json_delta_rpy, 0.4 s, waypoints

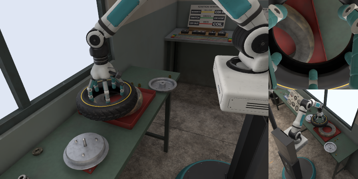R 623 109 175, 0 -1 -100, 98 18 -1, 122, tips 0 -70 147, 65 -22 150, 41 56 151, -40 55 150, -66 -21 150. Base. Camera 289 758 611, 26 -82 -51, -96 -26 -6

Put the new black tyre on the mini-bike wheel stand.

{"arm": {"position": {"x": 8.9, "y": 101.3, "z": 2.6}, "rotation": {"roll": 0.2, "pitch": -0.4, "yaw": 8.2}, "grip": 1.00, "thumb": {"thumb_x": 0.0, "thumb_y": -39.9, "thumb_z": -15.1}, "index": {"index_x": 52.0, "index_y": -17.5, "index_z": -27.8}, "middle": {"middle_x": 32.9, "middle_y": 44.4, "middle_z": -28.4}, "ring": {"ring_x": -32.2, "ring_y": 45.4, "ring_z": -28.4}, "little": {"little_x": -51.0, "little_y": -20.4, "little_z": -27.7}}, "base": {"forward": -0.1, "left": 0.0, "turn_left": 0.0}}
